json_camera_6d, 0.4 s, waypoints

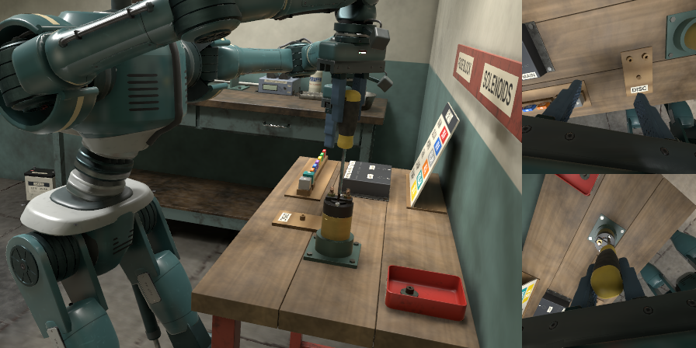R 149 -104 874, -5 95 31, -86 11 -49, 29. L 174 -77 1113, -7 95 30, -63 19 -75, 74. Base. Camera 428, 6 -95 -30
{"right": {"position": [0.149, -0.104, 0.874], "rotation": [0.502, 0.287, -0.816, -0.864, 0.114, -0.491], "gripper": 0.029}, "left": {"position": [0.174, -0.077, 1.113], "rotation": [0.774, 0.240, -0.586, -0.629, 0.194, -0.752], "gripper": 0.074}, "base": [0.000, 0.000, 0.000]}

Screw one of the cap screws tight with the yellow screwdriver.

{"right": {"position": [0.147, -0.105, 0.873], "rotation": [0.964, 0.127, -0.234, -0.261, 0.281, -0.924], "gripper": 0.000}, "left": {"position": [0.174, -0.077, 1.113], "rotation": [0.776, 0.234, -0.586, -0.628, 0.196, -0.753], "gripper": 0.074}, "base": [0.001, -0.001, -0.001]}
